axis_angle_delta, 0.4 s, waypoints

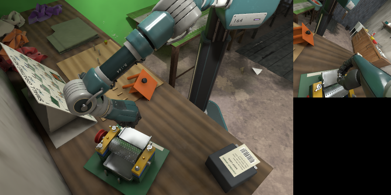R 459 -485 975, 2 3 -100, -26 96 2, 7, tips 15 34 124, 23 55 125, 6 58 126, -10 42 56, -22 42 51. Base. Camera 837 -440 1556, -64 4 -77, 8 100 -2

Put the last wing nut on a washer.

position: 7.4 1.4 0.1; rotation: 0.00 -0.02 -1.00 31.3; gripper: 0.0; thumb: 0.2 0.9 -0.3; index: -0.1 -0.4 -0.1; middle: 0.0 -0.5 -0.2; ring: 0.0 0.1 0.0; little: 0.0 0.0 0.0
base: 0.0 0.0 0.0
